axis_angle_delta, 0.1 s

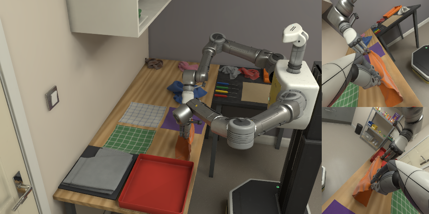R 570 13 154, 0 0 -100, 1 100 0, 0, tips 19 51 133, 25 64 135, 6 58 135, -11 56 131. L 571 198 154, -1 0 -100, 0 100 0, 0, tips 17 -42 136, 25 -53 135, 5 -50 135, -11 -52 132. Base. Camera 493 1594 1195, 13 -84 -53, -99 -15 0

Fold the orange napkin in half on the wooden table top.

right position: -0.5 0.0 -0.6; rotation: 0.10 0.94 0.34 0.1; gripper: 0.0; thumb: 0.1 1.4 -0.6; index: -0.1 -0.8 -0.3; middle: 0.0 -0.4 -0.2; ring: 0.0 0.0 0.0
left position: -0.5 0.0 -0.5; rotation: -0.40 0.92 0.01 0.1; gripper: 0.0; thumb: 0.4 -3.3 -1.5; index: -0.5 1.7 -0.7; middle: 0.0 0.7 -0.4
base: 0.0 0.0 0.0
